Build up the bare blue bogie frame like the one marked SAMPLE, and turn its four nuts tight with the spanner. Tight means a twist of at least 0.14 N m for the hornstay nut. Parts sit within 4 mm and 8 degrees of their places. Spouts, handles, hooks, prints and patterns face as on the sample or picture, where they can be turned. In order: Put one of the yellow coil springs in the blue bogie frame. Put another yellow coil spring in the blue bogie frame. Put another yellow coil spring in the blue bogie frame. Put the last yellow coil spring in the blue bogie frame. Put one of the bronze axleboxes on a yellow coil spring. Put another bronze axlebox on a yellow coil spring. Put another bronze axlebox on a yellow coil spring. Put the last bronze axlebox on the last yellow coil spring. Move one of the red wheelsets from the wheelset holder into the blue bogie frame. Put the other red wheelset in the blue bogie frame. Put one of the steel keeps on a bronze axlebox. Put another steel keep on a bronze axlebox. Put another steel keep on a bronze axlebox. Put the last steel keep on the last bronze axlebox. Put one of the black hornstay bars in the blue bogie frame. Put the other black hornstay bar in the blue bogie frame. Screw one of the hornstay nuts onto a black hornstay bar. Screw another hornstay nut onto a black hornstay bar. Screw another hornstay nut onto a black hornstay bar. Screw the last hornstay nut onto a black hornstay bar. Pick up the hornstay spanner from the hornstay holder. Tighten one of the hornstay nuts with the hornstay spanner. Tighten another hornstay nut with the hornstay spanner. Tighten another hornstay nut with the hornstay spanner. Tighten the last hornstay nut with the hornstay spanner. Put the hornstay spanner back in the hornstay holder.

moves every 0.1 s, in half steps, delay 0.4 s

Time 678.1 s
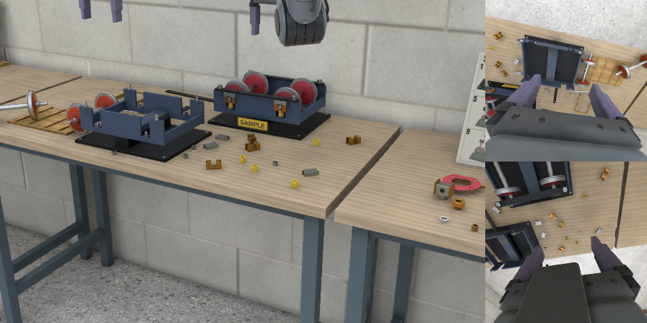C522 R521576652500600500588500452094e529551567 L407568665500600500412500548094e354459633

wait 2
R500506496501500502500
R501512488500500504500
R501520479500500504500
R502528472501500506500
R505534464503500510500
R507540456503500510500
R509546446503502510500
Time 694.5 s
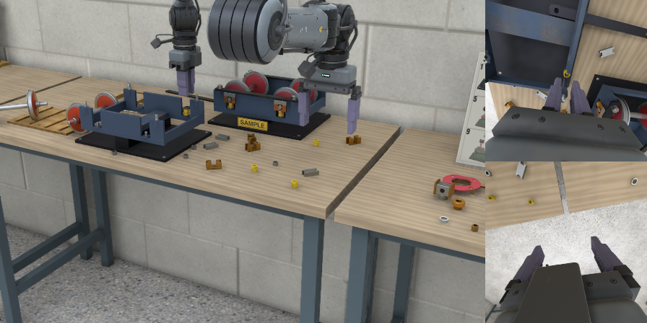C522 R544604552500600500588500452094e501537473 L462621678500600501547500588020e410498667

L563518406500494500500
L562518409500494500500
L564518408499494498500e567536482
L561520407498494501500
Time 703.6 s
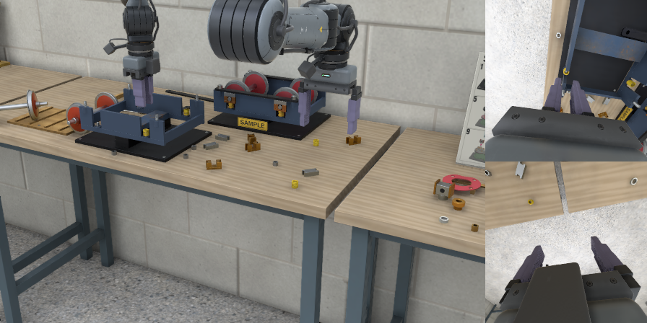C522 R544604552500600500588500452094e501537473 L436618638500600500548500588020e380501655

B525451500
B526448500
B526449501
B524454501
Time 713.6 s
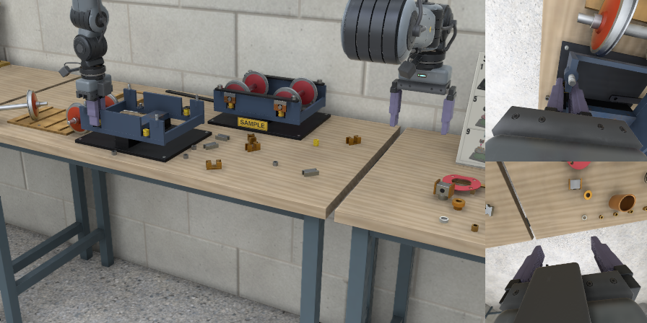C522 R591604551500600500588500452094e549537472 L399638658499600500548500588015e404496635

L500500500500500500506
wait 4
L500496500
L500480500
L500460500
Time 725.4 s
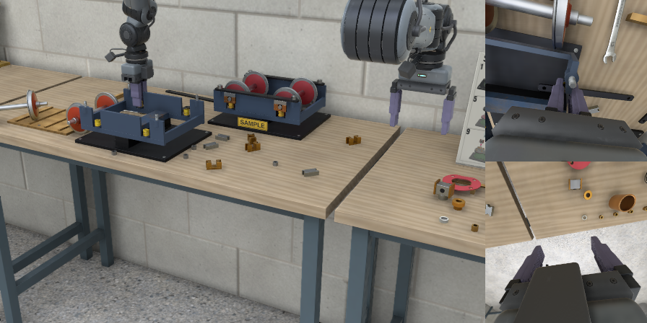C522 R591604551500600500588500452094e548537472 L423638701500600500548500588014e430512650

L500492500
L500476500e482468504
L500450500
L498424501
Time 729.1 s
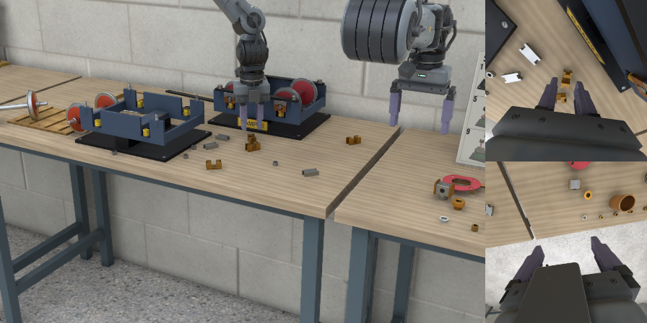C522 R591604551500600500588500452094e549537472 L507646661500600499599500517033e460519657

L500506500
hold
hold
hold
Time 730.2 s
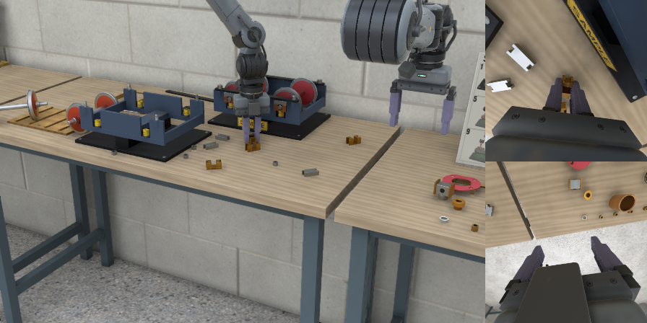C522 R591604551500600500588500452094e548537472 L507652661500600500599500517019e462522655

L476414510500468500500
L463416516498466501500
L448424521498464501500
L435436526500464500500
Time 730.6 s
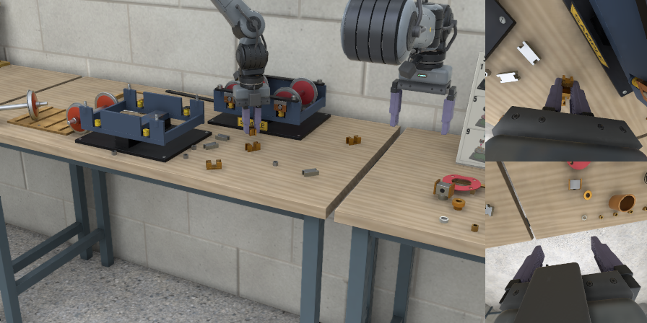C522 R591604551500600500588500452094e548537472 L506641662500600500596499527019e456515659

L423452529500466500500
L418466534498466501500e436462483
L415476535498464501500e444466481
L413484536500464500500
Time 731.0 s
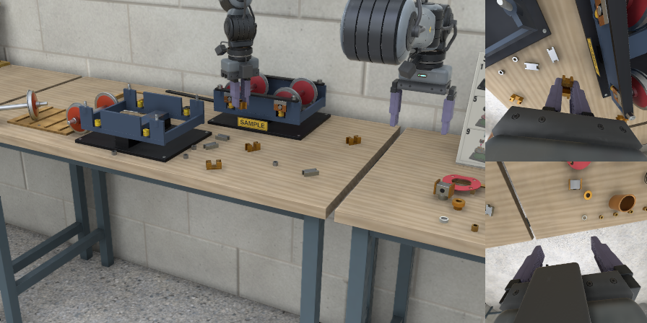C522 R591604551500600500588500452094e548537472 L495624666500600500586499551019e439505659

L410490535500466500500
L412496534500466500500
L427510529501470502500
L446522522501476502500
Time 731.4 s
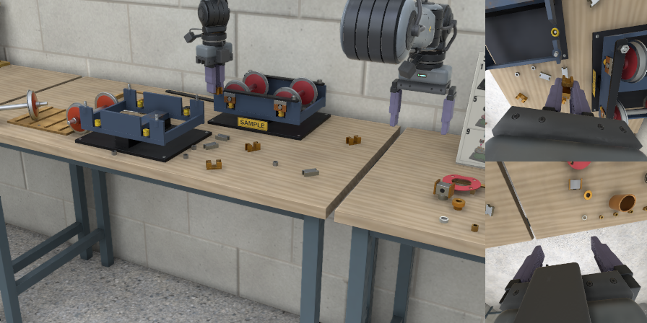C522 R591604551500600500588500452094e548537472 L477618674500600500569500572019e426498654

L472524511500486500500
L489518505
L500512500
L502506499
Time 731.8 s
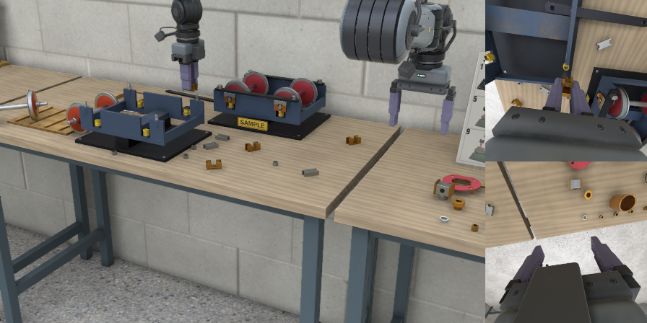C522 R591604551500600500588500452094e548537472 L461620681500600500551500586019e419496650

hold
L500500500
L500500500500498500500
hold
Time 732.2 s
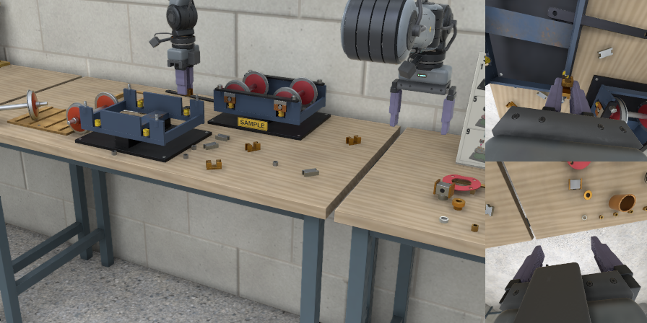C522 R591604551500600500588500452094e549537472 L459623681500600500549500587019e420498650

hold
L498504501500502500500
L498510501
L500520500
L500528500
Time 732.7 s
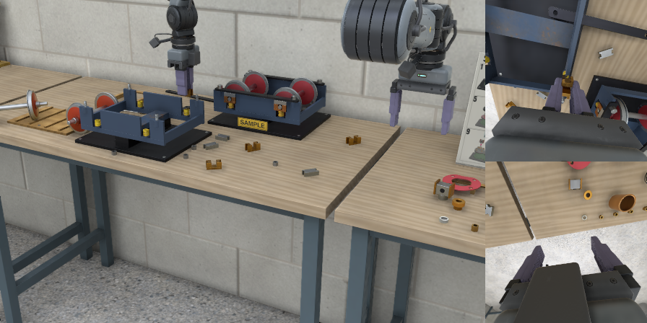C522 R591604551500600500588500452094e548537472 L459623681500600500548500588019e420498650

L500532500
L500534500
L500526500
L500516500
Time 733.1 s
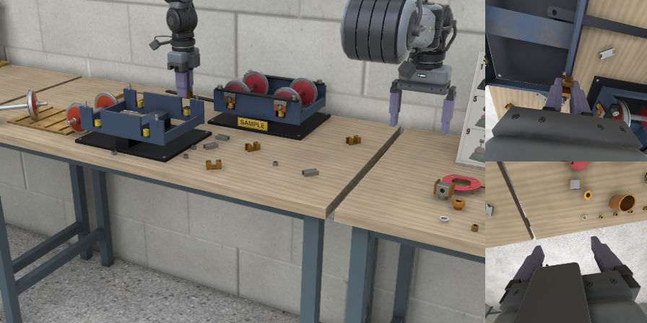C522 R591604551500600500588500452094e549537472 L459627681500600500549500587019e422500651

L498506501
hold
hold
L500500500502500499510
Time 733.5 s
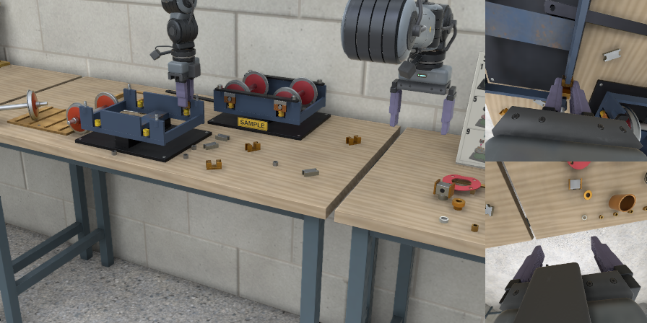C522 R591604551500600500588500452094e549537472 L459633681500600500549500587019e425504651

L500500500500500500505
L500500500500500500500
hold
hold
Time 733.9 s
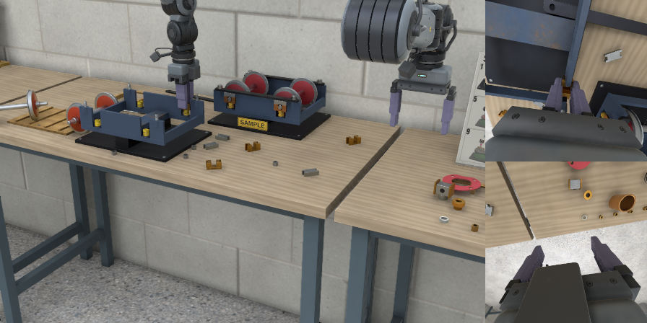C522 R591604551500600500588500452094e548537472 L459634681500600500549500587019e425504651

hold
L500494500
L500486500
L501468502e487476500
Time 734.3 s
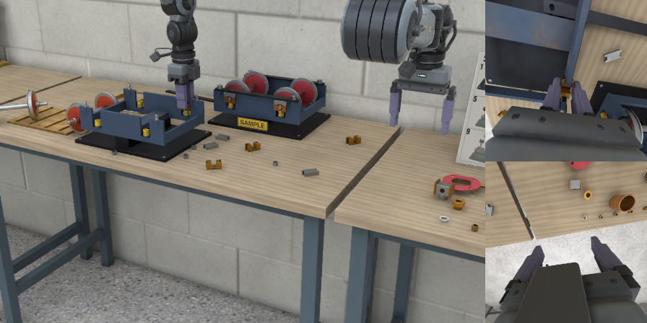C522 R591604551500600500588500452094e548537472 L459634681500600500549500587024e425504651

L498448501e479464499
L508440494500492500509
L526444480498478501500
L548462465498468501500
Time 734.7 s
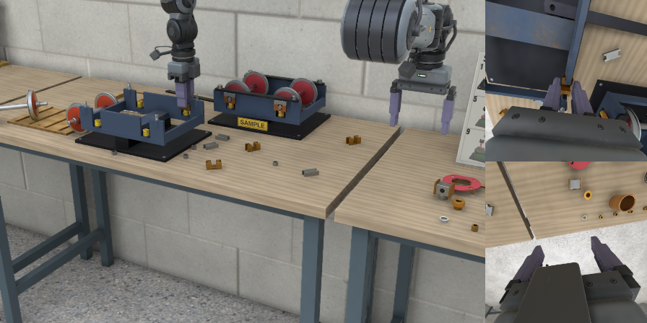C522 R591604551500600500588500452094e548537472 L459630681500600500549499587024e423502651

L566486457500464500500
L572508447500464500500
L575518448500464500500
L571524449498462501500
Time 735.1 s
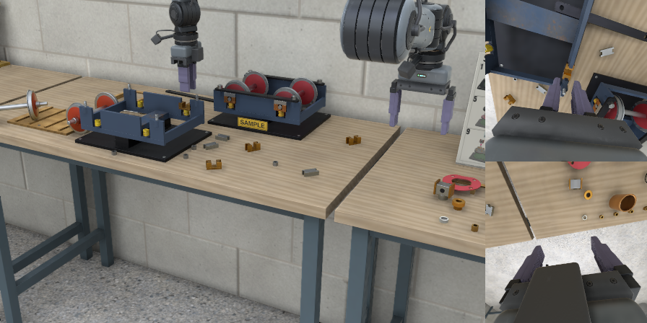C522 R591604551500600500588500452094e548537472 L465618677500600500536500593033e419496650

L571528449498462501500e546536517
L569530450500462500500e549538514
L570532452500462500500e549542509
L567534451500462500500e551546504
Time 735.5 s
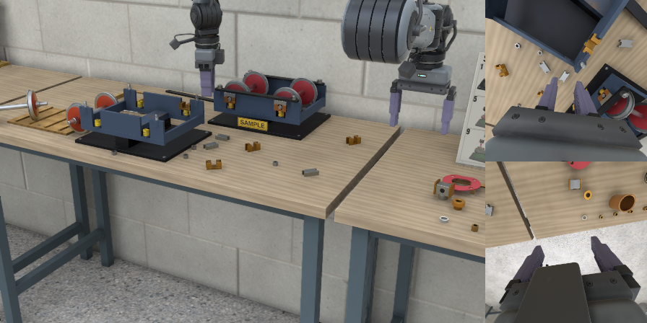C522 R591604551500600500588500452094e549537472 L480621666500600500509500600033e426503652

L567538451500462500500e554548500
L561542456500464500500
L551550464500466500500
L535546476500474500500
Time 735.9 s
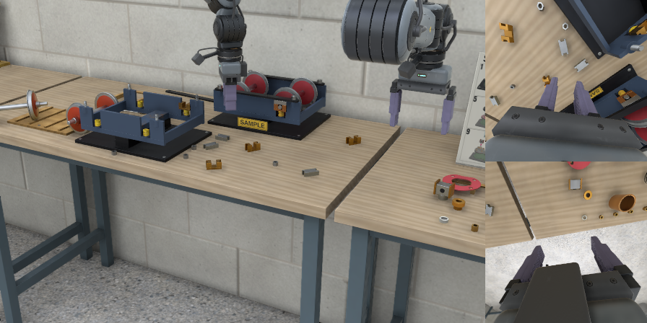C522 R591604551500600500588500452094e549537472 L496629655500600500480500598033e437512654

L515530490
L500516500
L498508501
L500504500
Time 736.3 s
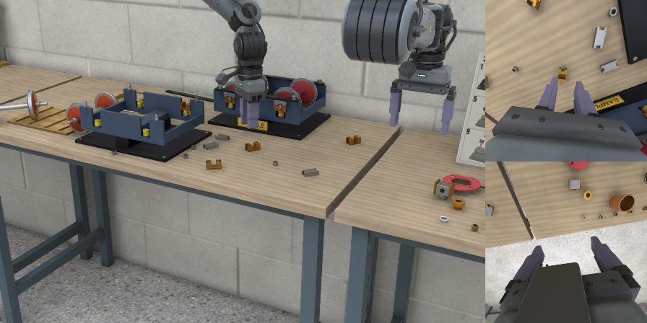C522 R591604551500600500588500452094e549537472 L507639646500600500456500590033e448522652

hold
hold
L502516499500498500500
L504532498
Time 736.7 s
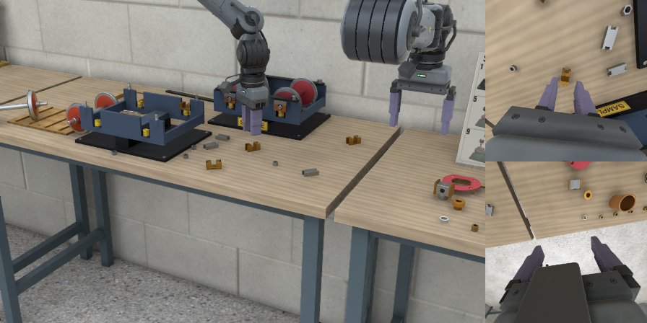C522 R591604551500600500588500452094e549537472 L507641646500600500456500590033e449524652

L504542498500498500500
L500542500
L500532500
L500520500500500500482
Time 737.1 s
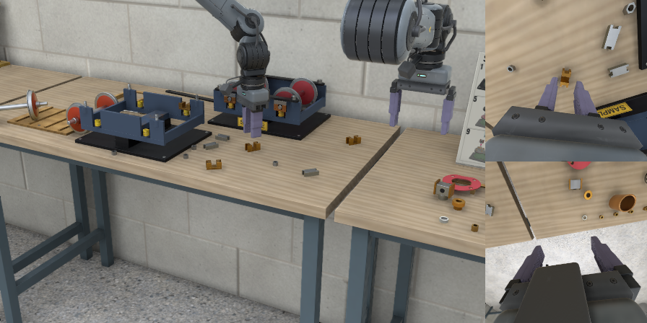C522 R591604551500600500588500452094e549537472 L507645646499600500455500589033e450526651

L501510502
L500504500
L500502500
hold
